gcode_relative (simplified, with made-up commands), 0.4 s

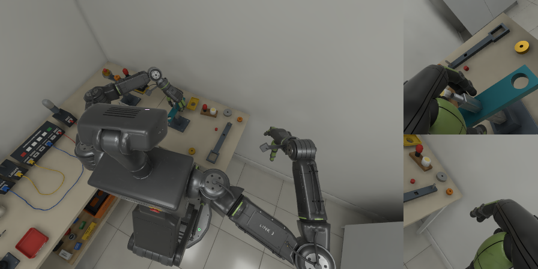R 301 -411 304, 0 0 -100, 97 26 0, 96, tips 15 -12 123, 23 106 124, 6 106 125, -10 40 66, -21 39 60. L 484 97 165, -1 -1 -100, 16 99 -1, 46, tips 15 -16 124, 23 -77 125, 6 -77 125, -10 -41 58, -22 -41 51. Base. Camera -96 -225 1017, 46 14 -88, 27 -96 -1

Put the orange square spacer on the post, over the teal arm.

T2 G91 G1 X-9.0 Y2.0 Z15.3 A0.1 B0.1 C2.4 S48.2
T2 M100 (thumb) -0.2 -1.9 0.1
T2 M100 (index) 0.5 0.9 0.0
T2 M100 (middle) 0.0 1.1 0.0
T2 M100 (ring) 0.1 1.0 4.9
T2 M100 (little) 0.6 0.8 4.8
